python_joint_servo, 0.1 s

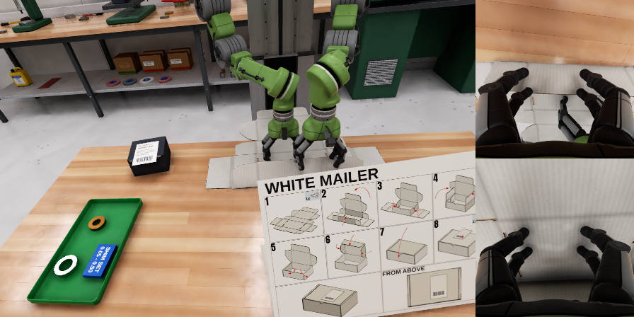R joints -30 -31 54 70 143 114 84, 359 -35 17, 1 0 -100, 2 100 0, 81, tips 18 -48 147, 18 49 146, -18 47 147, -18 -48 146. L joints -21 -9 48 64 134 129 -114, 467 49 81, 0 -1 -100, 3 -100 1, 80, tips 18 47 147, 18 -49 146, -18 -47 146, -18 47 146. Torso joints 784. Base. Camera 1065 -115 601, -77 -8 -63, -2 99 -10
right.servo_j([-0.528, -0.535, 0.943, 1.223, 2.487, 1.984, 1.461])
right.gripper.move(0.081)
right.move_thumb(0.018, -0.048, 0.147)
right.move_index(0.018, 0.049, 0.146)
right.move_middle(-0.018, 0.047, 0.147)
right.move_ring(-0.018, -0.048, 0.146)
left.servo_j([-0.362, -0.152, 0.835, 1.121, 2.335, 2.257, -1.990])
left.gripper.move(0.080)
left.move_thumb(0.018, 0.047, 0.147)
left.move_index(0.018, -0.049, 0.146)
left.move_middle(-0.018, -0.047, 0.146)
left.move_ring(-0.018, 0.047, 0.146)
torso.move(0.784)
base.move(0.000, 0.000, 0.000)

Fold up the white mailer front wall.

right.servo_j([-0.524, -0.523, 0.916, 1.207, 2.506, 1.955, 1.470])
right.gripper.move(0.066)
right.move_index(0.018, 0.044, 0.148)
right.move_middle(-0.018, 0.048, 0.147)
right.move_ring(-0.018, -0.041, 0.148)
left.servo_j([-0.329, -0.111, 0.857, 1.087, 2.288, 2.316, -1.960])
left.gripper.move(0.076)
left.move_thumb(0.018, 0.048, 0.147)
left.move_index(0.018, -0.044, 0.146)
left.move_middle(-0.018, -0.044, 0.146)
left.move_ring(-0.018, 0.044, 0.146)
torso.move(0.783)
